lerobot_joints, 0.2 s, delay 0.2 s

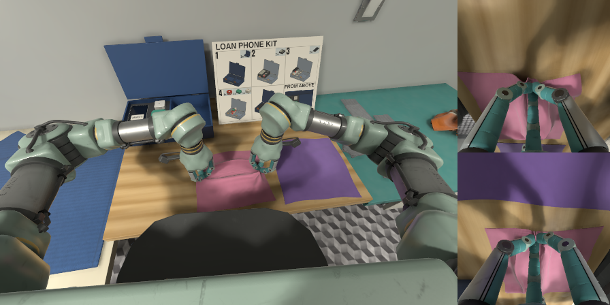R joints 65 36 -74 116 -147 119 61, 425 -137 18, -1 5 -100, -90 43 3, 0, tips 0 -4 147, 10 7 147, -4 4 148. L joints 71 26 -83 116 -144 113 85, 408 62 18, 0 -5 -100, 82 57 -3, 0, tips 0 3 147, 4 -5 146, -5 -5 148. Torso joints 381. Base. Head -4 53. Camera 100 -6 546, 60 -4 -80, -7 -100 0
{"right_j1.pos": 64.9, "right_j2.pos": 36.2, "right_j3.pos": -73.7, "right_j4.pos": 116.2, "right_j5.pos": -147.2, "right_j6.pos": 119.1, "right_j7.pos": 60.7, "right_grip.pos": 0, "right_thumb_x.pos": 0.0, "right_thumb_y.pos": -4.5, "right_thumb_z.pos": 146.7, "right_index_x.pos": 9.7, "right_index_y.pos": 6.7, "right_index_z.pos": 146.9, "right_middle_x.pos": -4.3, "right_middle_y.pos": 3.7, "right_middle_z.pos": 147.7, "left_j1.pos": 70.9, "left_j2.pos": 26.3, "left_j3.pos": -83.3, "left_j4.pos": 116.0, "left_j5.pos": -143.6, "left_j6.pos": 113.0, "left_j7.pos": 85.4, "left_grip.pos": 0, "left_thumb_x.pos": 0.0, "left_thumb_y.pos": 3.5, "left_thumb_z.pos": 147.3, "left_index_x.pos": 4.2, "left_index_y.pos": -4.7, "left_index_z.pos": 145.5, "left_middle_x.pos": -5.2, "left_middle_y.pos": -4.6, "left_middle_z.pos": 147.9, "t1.pos": 380.5, "forward.pos": 0.0, "left.pos": 0.0, "turn_left.pos": 0.0, "pan.pos": -3.9, "tilt.pos": 53.1}

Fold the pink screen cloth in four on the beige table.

{"right_j1.pos": 67.2, "right_j2.pos": 36.3, "right_j3.pos": -73.2, "right_j4.pos": 117.2, "right_j5.pos": -145.7, "right_j6.pos": 121.0, "right_j7.pos": 60.7, "right_grip.pos": 37, "right_thumb_x.pos": 0.0, "right_thumb_y.pos": 27.8, "right_thumb_z.pos": 120.3, "right_index_x.pos": -29.7, "right_index_y.pos": -16.9, "right_index_z.pos": 107.3, "right_middle_x.pos": 36.2, "right_middle_y.pos": -21.0, "right_middle_z.pos": 103.0, "left_j1.pos": 73.0, "left_j2.pos": 26.3, "left_j3.pos": -82.4, "left_j4.pos": 116.9, "left_j5.pos": -142.0, "left_j6.pos": 114.7, "left_j7.pos": 85.4, "left_grip.pos": 39, "left_thumb_x.pos": 0.0, "left_thumb_y.pos": -30.7, "left_thumb_z.pos": 119.0, "left_index_x.pos": -31.9, "left_index_y.pos": 18.4, "left_index_z.pos": 106.0, "left_middle_x.pos": 35.5, "left_middle_y.pos": 20.3, "left_middle_z.pos": 103.1, "t1.pos": 380.6, "forward.pos": -0.1, "left.pos": -0.1, "turn_left.pos": 0.0, "pan.pos": -4.0, "tilt.pos": 53.1}
